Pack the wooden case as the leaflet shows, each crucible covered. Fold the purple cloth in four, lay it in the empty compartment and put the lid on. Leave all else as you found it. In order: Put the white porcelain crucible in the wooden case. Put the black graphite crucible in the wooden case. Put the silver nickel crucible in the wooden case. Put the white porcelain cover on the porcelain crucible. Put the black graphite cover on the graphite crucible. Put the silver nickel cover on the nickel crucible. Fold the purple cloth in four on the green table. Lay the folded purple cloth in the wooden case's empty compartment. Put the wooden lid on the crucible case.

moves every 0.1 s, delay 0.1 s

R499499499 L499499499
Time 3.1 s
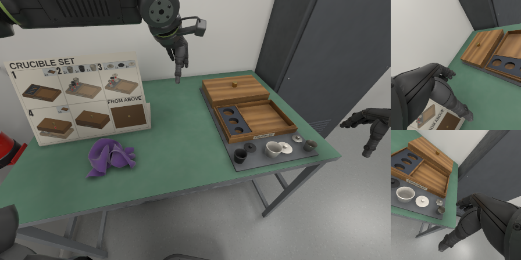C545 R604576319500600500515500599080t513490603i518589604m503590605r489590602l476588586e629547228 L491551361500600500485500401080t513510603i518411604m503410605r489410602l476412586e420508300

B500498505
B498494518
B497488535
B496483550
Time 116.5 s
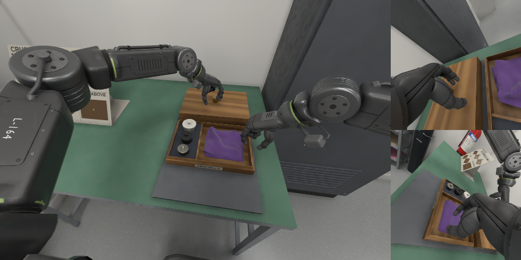C545 R542585320500600500413500548015t513520604i513559605m506536562r492534556l482533549e619539265 L517587378507600504413508452041t513486605i520432605m505433605r491467555l482467550e436536318

R538489484500512500500 L505502524502478498500e524489500
R537489484500512499500 L506504523502478499500
R536490485499512499500 L507504523502478499500r501500500
R535491486499512499500 L508505524502478499500
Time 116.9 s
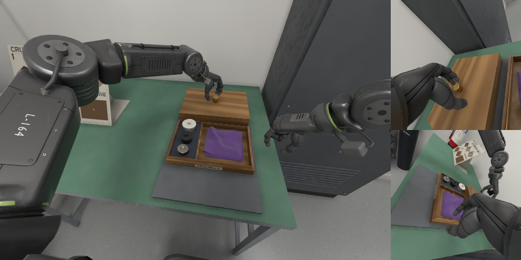C545 R555581315500600501421499561015t513520604i513559605m506536562r492534556l482533549e625540250 L519588387507599507429510431042t512488605i520433606m505433605r491467555l482467550e443532318

R533491486499511500500 L508505524502478499500e531507501
R529491488500510500500 L508505523502479499500e529513501
R524492489500508500500 L507505521502481499500e527517501
R519494491500506499500 L505504517502485499500e523516501
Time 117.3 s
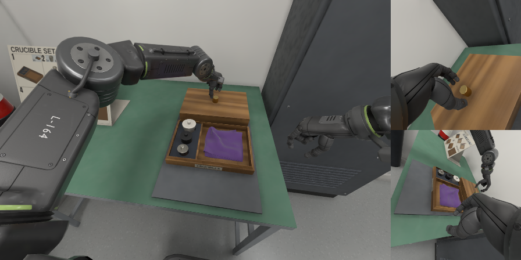C545 R567578311499600500429499571015t513520604i513559605m506536562r492534556l482533549e628544238 L521590396506599510449512415042t512488605i520433606m505433605r492467555l482467550e453533319

R515495492500505499500 L503503512502488499500e518513501
R510496495 L501502506
R504498497500502500500
hold
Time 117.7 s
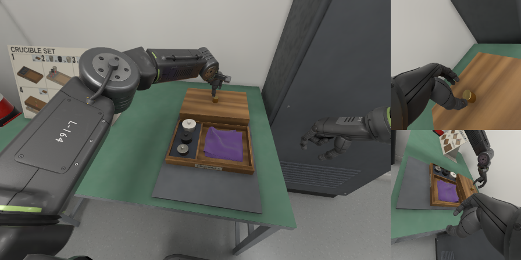C545 R572577309500600500433500575015t513520604i513559605m506536562r492534556l482533549e629547232 L523591400506599512460514409042t512488605i520433606m505433605r492467555l482467550e460537319

hold
hold
L499499499
hold
R498498499
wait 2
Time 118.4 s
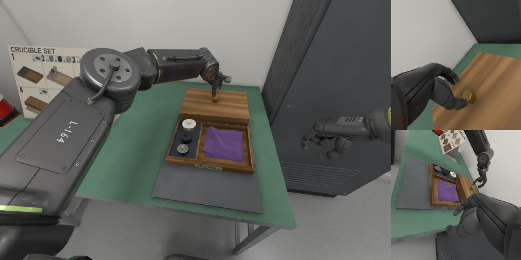C545 R572577309500600500434500575015t513520604i513559605m506536562r492534556l482533549e629547232 L523591400506599513460514409042t512488605i520433606m505433605r492467555l482467550e460538319

hold
L499508499
L500516499e501516503
L500521499e500520503
L500520499t500497500i500503500m500503500e498521502
